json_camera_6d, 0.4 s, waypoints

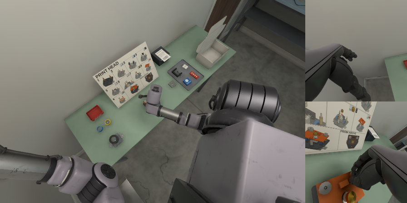R 4 -50 918, -1 38 92, 14 -91 38, 13, tips 15 31 124, 22 60 126, 5 59 125, -12 41 56, -27 39 52. L -465 162 382, 0 38 93, 92 37 -15, 96, tips 15 12 123, 26 -105 124, 5 -106 125, -16 -106 122, -40 -102 103. Base. Head -66 68. Camera 1764, 0 -38 -93
{"right": {"position": [0.004, -0.050, 0.918], "rotation": [-0.991, -0.128, 0.043, 0.135, -0.914, 0.381], "gripper": 0.013, "thumb": [0.015, 0.031, 0.124], "index": [0.022, 0.060, 0.126], "middle": [0.005, 0.059, 0.125], "ring": [-0.012, 0.041, 0.056], "little": [-0.027, 0.039, 0.052]}, "left": {"position": [-0.465, 0.162, 0.382], "rotation": [0.401, -0.849, 0.344, 0.916, 0.372, -0.150], "gripper": 0.096, "thumb": [0.015, 0.012, 0.123], "index": [0.026, -0.105, 0.124], "middle": [0.005, -0.106, 0.125], "ring": [-0.016, -0.106, 0.122], "little": [-0.040, -0.102, 0.103]}, "base": [0.000, 0.000, 0.000], "head": [-1.158, 1.185]}

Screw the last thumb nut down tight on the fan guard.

{"right": {"position": [0.003, -0.051, 0.918], "rotation": [-0.495, -0.804, 0.329, 0.869, -0.455, 0.195], "gripper": 0.000, "thumb": [0.018, 0.048, 0.119], "index": [0.021, 0.048, 0.122], "middle": [0.005, 0.052, 0.122], "ring": [-0.012, 0.043, 0.056], "little": [-0.027, 0.039, 0.052]}, "left": {"position": [-0.465, 0.162, 0.382], "rotation": [0.402, -0.849, 0.344, 0.916, 0.372, -0.150], "gripper": 0.096, "thumb": [0.015, 0.012, 0.123], "index": [0.026, -0.105, 0.124], "middle": [0.005, -0.106, 0.125], "ring": [-0.016, -0.106, 0.122], "little": [-0.040, -0.102, 0.103]}, "base": [0.000, 0.000, 0.000], "head": [-1.158, 1.185]}
